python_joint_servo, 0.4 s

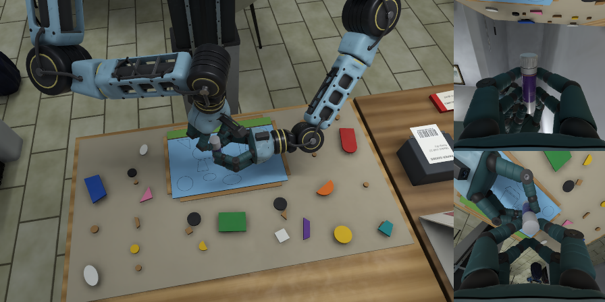R joints 32 20 -64 110 42 -110 122, 324 -40 196, -8 -6 -100, 64 -77 0, 16, tips 19 -15 129, 19 17 130, -19 4 130, -19 -4 130. L joints 20 30 -71 69 -22 53 -44, 337 -24 143, 0 -100 -2, 100 0 -5, 15, tips 19 15 130, 19 -16 131, -19 -16 131, -19 15 130. Torso joints 875. Base. Camera 723 -53 805, -50 7 -86, 17 99 -2
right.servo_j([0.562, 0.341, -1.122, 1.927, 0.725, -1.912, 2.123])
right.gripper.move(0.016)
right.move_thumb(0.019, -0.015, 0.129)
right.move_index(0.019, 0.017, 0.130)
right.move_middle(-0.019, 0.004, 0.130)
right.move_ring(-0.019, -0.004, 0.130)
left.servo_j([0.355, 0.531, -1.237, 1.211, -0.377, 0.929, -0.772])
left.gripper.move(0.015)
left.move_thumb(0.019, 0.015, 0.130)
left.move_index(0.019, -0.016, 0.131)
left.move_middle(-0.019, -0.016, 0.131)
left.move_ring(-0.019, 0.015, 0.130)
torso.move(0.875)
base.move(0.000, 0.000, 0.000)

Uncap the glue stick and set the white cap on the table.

right.servo_j([0.584, 0.350, -1.136, 1.935, 0.749, -1.910, 2.142])
right.gripper.move(0.001)
right.move_thumb(0.019, 0.022, 0.104)
right.move_index(0.019, -0.035, 0.075)
right.move_middle(-0.019, -0.041, 0.073)
right.move_ring(-0.019, 0.041, 0.073)
left.servo_j([0.354, 0.531, -1.236, 1.208, -0.376, 0.932, -0.774])
left.gripper.move(0.000)
left.move_thumb(0.019, -0.023, 0.101)
left.move_index(0.019, 0.035, 0.077)
left.move_middle(-0.019, 0.035, 0.077)
left.move_ring(-0.019, -0.035, 0.079)
